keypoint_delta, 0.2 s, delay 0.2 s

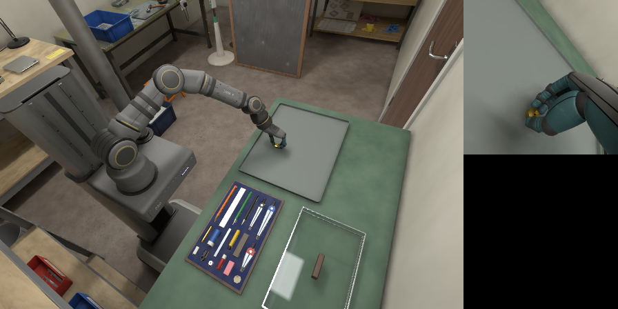R 109 777 643, 0 100 0, 87 0 -49, 13, tips 12 26 105, 18 52 106, 3 51 105. Base. Camera 799, -8 79 61, 99 11 0

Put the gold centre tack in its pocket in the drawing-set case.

R490465446511500493488500506t502509498i499495498m500498499
